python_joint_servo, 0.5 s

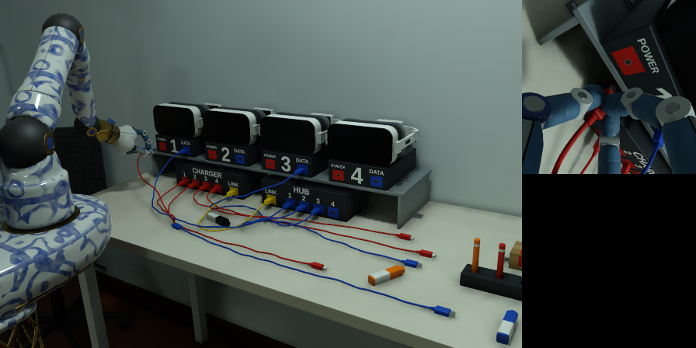R joints -30 47 10 106 56 -46 28, 628 273 132, 85 -1 -52, 25 -86 44, 3, tips 0 -13 145, 2 1 140, -11 7 145. Torso joints 573. Base. Camera -526 -1036 612, 76 56 -33, 58 -81 -6
arm.servo_j([-0.520, 0.829, 0.182, 1.858, 0.970, -0.795, 0.493])
arm.gripper.move(0.003)
arm.move_thumb(0.000, -0.013, 0.145)
arm.move_index(0.002, 0.001, 0.140)
arm.move_middle(-0.011, 0.007, 0.145)
torso.move(0.573)
base.move(0.000, 0.000, 0.000)

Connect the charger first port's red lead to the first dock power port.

arm.servo_j([-0.509, 0.848, 0.173, 1.817, 0.963, -0.770, 0.478])
arm.gripper.move(0.000)
arm.move_thumb(-0.001, -0.005, 0.141)
arm.move_index(0.005, 0.002, 0.142)
arm.move_middle(-0.003, -0.004, 0.139)
